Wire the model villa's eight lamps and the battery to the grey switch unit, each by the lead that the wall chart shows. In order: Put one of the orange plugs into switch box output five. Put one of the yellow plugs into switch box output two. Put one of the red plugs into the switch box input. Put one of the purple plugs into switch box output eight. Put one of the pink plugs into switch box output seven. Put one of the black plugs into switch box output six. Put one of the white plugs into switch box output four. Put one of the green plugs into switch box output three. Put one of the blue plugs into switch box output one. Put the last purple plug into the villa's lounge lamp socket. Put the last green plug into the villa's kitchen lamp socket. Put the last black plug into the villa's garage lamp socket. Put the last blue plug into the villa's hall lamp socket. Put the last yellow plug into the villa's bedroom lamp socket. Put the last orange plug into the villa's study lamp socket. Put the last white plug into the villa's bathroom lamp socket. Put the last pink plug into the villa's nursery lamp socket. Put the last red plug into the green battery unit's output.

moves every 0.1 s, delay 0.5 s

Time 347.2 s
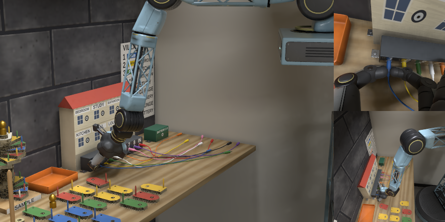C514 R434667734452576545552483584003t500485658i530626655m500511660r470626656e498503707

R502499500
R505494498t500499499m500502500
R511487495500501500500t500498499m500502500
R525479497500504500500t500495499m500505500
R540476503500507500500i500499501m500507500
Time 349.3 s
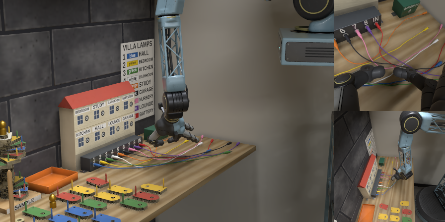C514 R505654769491576564594486530016t500479658i530625657m500518660r470625657e511486737

R557505535500519500500
R557506535500519500500
R558507535500519500500
R557507535500519500500
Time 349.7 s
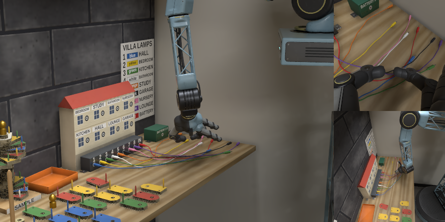C514 R528655783507576565599487505016t500479658i530625657m500518660r470625657e519487751

R554508533500517500500
R548507530500515500500
R536505521500512500500
R523503514500508500500
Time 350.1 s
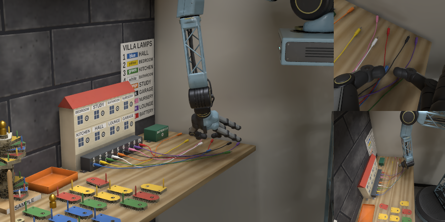C514 R551657798523576561597488478016t500479658i530625657m500518660r470625657e529489765

R510501506
R503500502500501500500
R500500499
hold
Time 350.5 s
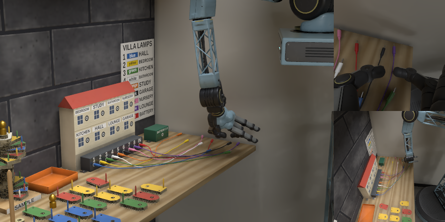C514 R572660810536576554589488457016t500479658i530625657m500518660r470625657e540492776

hold
hold
R501506501500498500500
R502513503500496500500
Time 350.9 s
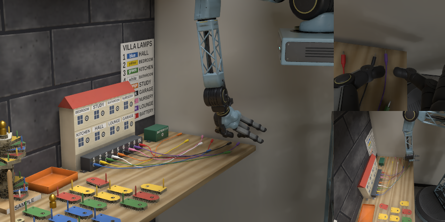C514 R577661813539576552587488452016t500479658i530625657m500518660r470625657e542492778

R503520505500495500500
R502521507500494500500
R505519510
R507514514501498501500
R508508516501499501500
R507503514
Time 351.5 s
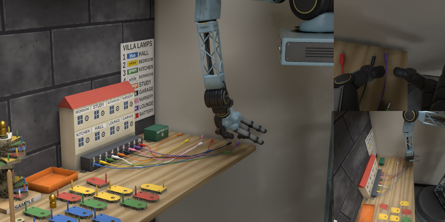C514 R577664813537576553589488455016t500479658i530625657m500518660r470625657e542497779

R504503508
R500504501
R499504497
hold
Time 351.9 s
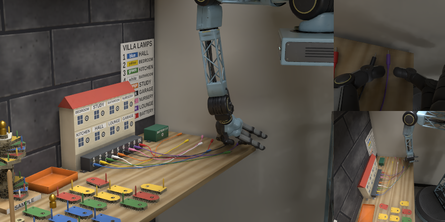C514 R579671818534576555591489459016t500479658i530625657m500518660r470625657e545503781

hold
hold
hold
hold
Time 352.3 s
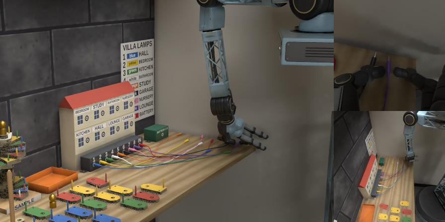C514 R580672821533576556591490460015t500480657i530625657m500518660r470625657e546504782

Rt500499501
Rt500503501m500497500
Rt500505500m500495500
Rt500505500
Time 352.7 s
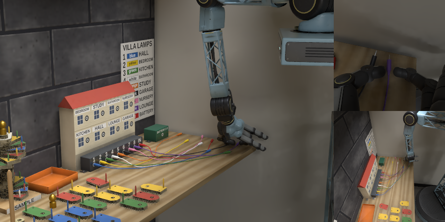C514 R579672820533576556591490460016t500480657i530625657m500518660r470625657e546504782

Rt500505500m500495500
Rm500495500
Rt500503500m500495500
Rt500503500m500495500
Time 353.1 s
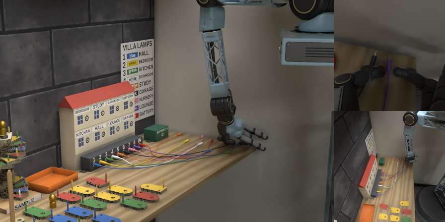C514 R579672820533576556591490460014t500480658i530625657m500517660r470625657e546504782

Rt500505497i500498502m500490494r500497502
Rt500512493i500495505m500480487r500494505
Rt500518489i500491508m500472480r500493506
Ri500491507r500492506
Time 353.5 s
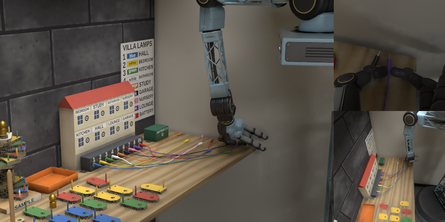C514 R580672820533576556591490460004t500485658i530625657m500512660r470625657e546504782

Ri500492506r500492506
Rt500518488i500492506r500492506
Ri500492505r500492505
Ri500492505r500492505
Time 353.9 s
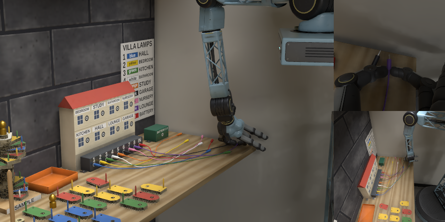C514 R580672820533576556591489460003t500485658i530622659m500511661r470621660e546504782

Ri500509493r500509493
Ri500515489r500515489
Ri500515489r500515489
Ri500511491r500511491
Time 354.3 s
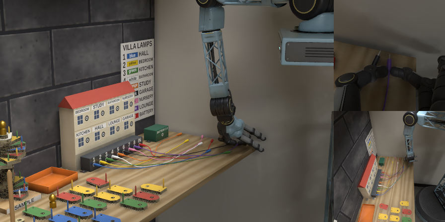C514 R580672820533576556591489460003t500485658i530612667m500512661r470612667e545504782

hold
hold
hold
hold
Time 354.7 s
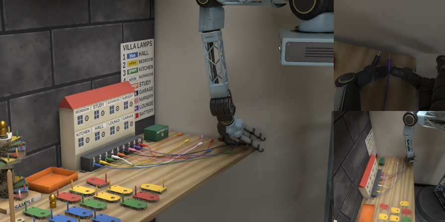C514 R580672820534576556591489460003t500485658i530618662m500512661r470618662e545504782

hold
hold
R499495497
R495488494499499499500
R481479489500495499500
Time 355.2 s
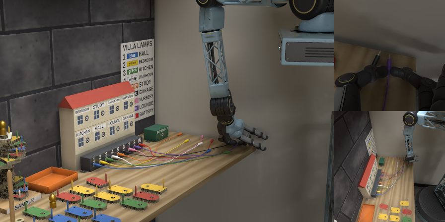C514 R580672820534576556591489460003t500485658i530625657m500512661r470626656e545504782

R466474484500490500500
R452476481500485500500
R446481482500481499500
R441486482500480499500
R440488483500479500500
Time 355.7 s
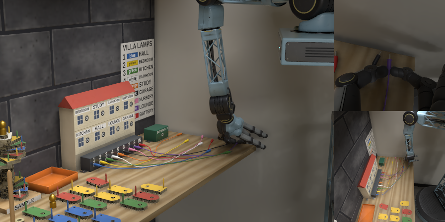C514 R577668818533576556592488462003t500486659i530625657m500511661r470626656e543500780

R440488483500479500500
R441489483500479500500
R440490482500480500500
R440490482500480500500
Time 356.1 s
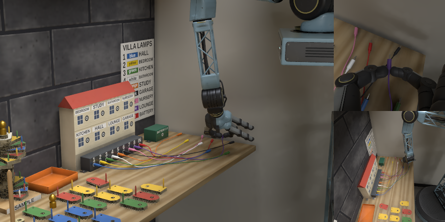C514 R556659811519576562598488485003t500486659i530625657m500511661r470626656e534491771

R439490483500479500500
R440491484500479500500e485490477
R441491484500479500500
R440490484500479501500
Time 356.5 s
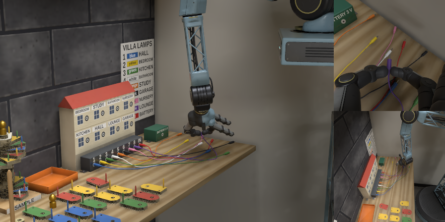C514 R532655804501576565598487514003t500486659i530625657m500511661r470626656e526487761

R440489483500479501500
R440490483500479501500
R440490484500479500500
R440490485500480500500
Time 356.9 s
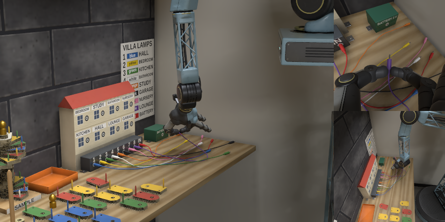C514 R507651797483576562590486541003t500486659i530625657m500511661r470626656e520483751

R443492488500481500500
R448496492500484501500e497502496
R462501499500490501500
R476504503500495501500
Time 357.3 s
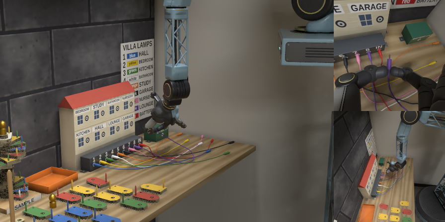C514 R482647789466576555574486565003t500486659i530625657m500511661r470626656e517479745

R490504504
hold
hold
hold
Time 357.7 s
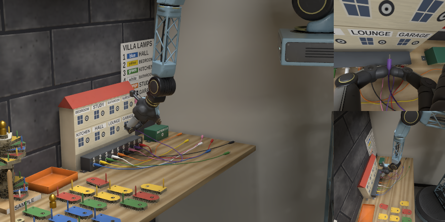C514 R461646786455576547559486580003t500486659i530625657m500511661r470626656e515480742

hold
R495500500
R491500500
R490500501
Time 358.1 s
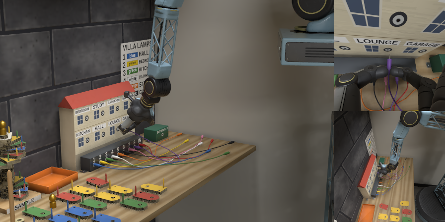C514 R459647787454576546558486581003t500486659i530625657m500511661r470626656e515481743

R493500503
R496499505
R497499505
R498499504
hold
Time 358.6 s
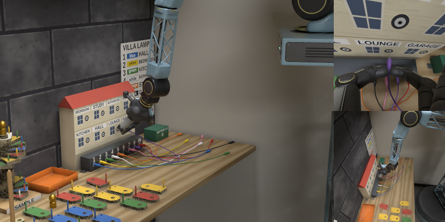C514 R456647787454576546558486581003t500486659i530625657m500511661r470626656e514482742

hold
hold
R497499504
R495499506
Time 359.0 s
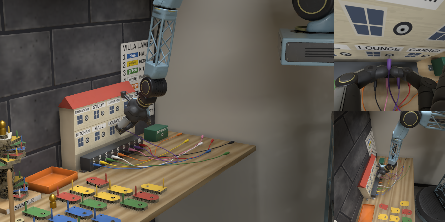C514 R455647788454576546558486581003t500486659i530625657m500511661r470626656e514482742

R493499507
R493499506
R492498506
R491499507
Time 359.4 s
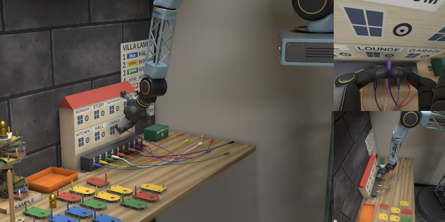C514 R455647788454576546557486581003t500486659i530625657m500511661r470626656e514482742

R492499507
hold
hold
hold
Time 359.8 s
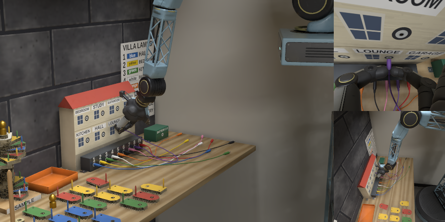C514 R453646789454576546557486581003t500486658i530625657m500512661r470626656e514483742

R499499502t500509495i500501499m500484491
R501499500t500500501i500501500m500499500
R502499500t500499500m500501500
R502499499
